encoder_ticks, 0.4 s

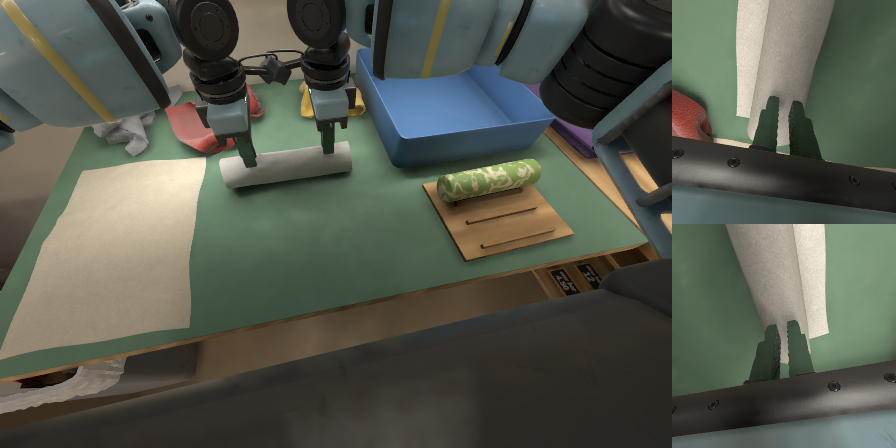R joints 131 18 -95 77 97 -89 -30, 590 -79 65, 1 1 -100, 100 -2 1, 10. L joints 128 16 -90 76 93 -92 -31, 588 68 64, 0 0 -100, -100 1 0, 12. Torso joints 302. Base. Head -12 58. Camera 212 -14 388, 52 -11 -85, -21 -98 0
3535,2255,972,2927,3149,1040,1707,10,3503,2235,1022,2916,3111,1002,1700,12,302,0,0,2048,1911,2707

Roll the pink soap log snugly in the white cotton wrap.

3533,2238,969,2896,3150,1030,1686,10,3499,2226,1021,2887,3111,999,1680,13,302,0,0,2048,1911,2706
